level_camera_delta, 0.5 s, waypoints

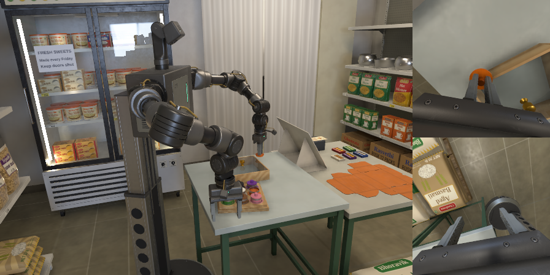R 39 609 942, 0 100 0, -99 0 -13, 80. L 294 692 1745, 0 100 0, -49 0 -87, 15. Camera 786, -2 31 95, 100 5 0

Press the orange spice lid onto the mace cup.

R500500500500500500500 L453489302500500500485
